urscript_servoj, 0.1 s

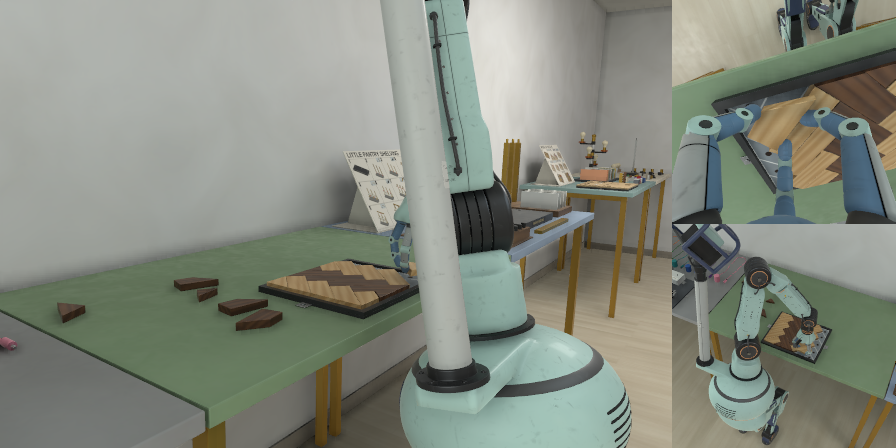R joints 53 -2 140 24 38 -117, 175 -210 849, 7 7 -100, 70 71 9, 46, tips 0 -37 147, 23 15 145, -23 15 145. Torso joints 147. Base. Camera -373 793 1130, 59 -79 -17, -80 -60 2
servoj([0.9265, -0.0320, 2.4458, 0.4197, 0.6633, -2.0465])
rq_move(173)
set_thumb([0.000, -0.037, 0.147])
set_index([0.023, 0.015, 0.145])
set_middle([-0.023, 0.015, 0.145])
set_torso([0.147])
set_base([0.000, 0.000, 0.0000])

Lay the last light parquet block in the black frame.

servoj([0.9252, -0.0263, 2.4471, 0.4227, 0.6574, -2.0581])
rq_move(200)
set_thumb([0.000, -0.026, 0.144])
set_index([0.023, 0.008, 0.144])
set_middle([-0.023, 0.008, 0.144])
